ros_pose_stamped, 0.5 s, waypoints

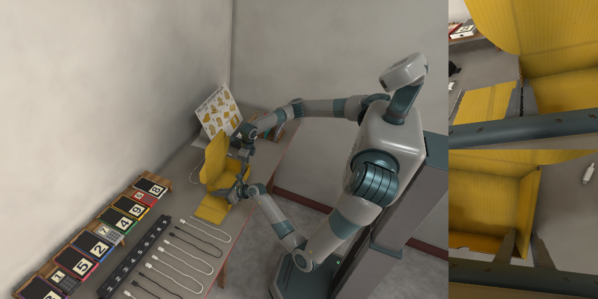R 592 -120 35, -1 5 -100, -1 -100 -5, 32. L 672 100 26, 86 -3 -51, -4 -100 -2, 2. Base. Camera 253 928 1096, 31 -70 -64, -91 -42 2
right_pose: {position: {x: 0.5917, y: -0.1201, z: 0.0347}, orientation: {x: -1.000, y: 0.006, z: 0.003, w: 0.025}}
right_gripper: {position: 0.0320}
left_pose: {position: {x: 0.6723, y: 0.1001, z: 0.0265}, orientation: {x: 0.868, y: -0.024, z: 0.497, w: 0.002}}
left_gripper: {position: 0.0022}
base: {forward: 0.0000, left: 0.0000, turn_left: 0.000}

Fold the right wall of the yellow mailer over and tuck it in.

right_pose: {position: {x: 0.5917, y: -0.1259, z: 0.0290}, orientation: {x: -1.000, y: 0.007, z: 0.002, w: 0.003}}
right_gripper: {position: 0.0001}
left_pose: {position: {x: 0.6717, y: 0.1024, z: 0.0224}, orientation: {x: 0.867, y: -0.028, z: 0.498, w: 0.005}}
left_gripper: {position: 0.0000}
base: {forward: -0.0001, left: 0.0000, turn_left: 0.000}
